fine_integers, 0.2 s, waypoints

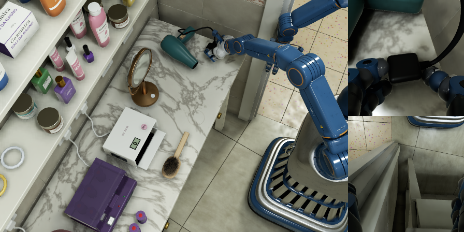R 386 -227 35, 0 0 -100, 0 100 0, 115, tips 0 -72 116, 15 70 117, -15 70 117. L 645 -149 47, 62 -21 -75, -18 -98 12, 37, tips 0 31 116, 16 -29 118, -15 -29 118. Camera 305 847 1577, 21 -37 -90, -90 -43 -3
38576,-22695,3499,4,-31408,1,11460,0,-7163,11576,1524,7044,11744,-1524,7044,11744,64517,-14905,4736,27834,-1927,10104,3683,0,3083,11619,1553,-2858,11775,-1492,-2863,11762

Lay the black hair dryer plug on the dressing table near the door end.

38578,-22693,3502,14,-31415,3,11460,0,-7162,11576,1524,7043,11744,-1524,7043,11744,64470,-14633,4476,27950,-1621,9927,2170,0,1317,10830,1663,-1582,11337,-1380,-1629,11326
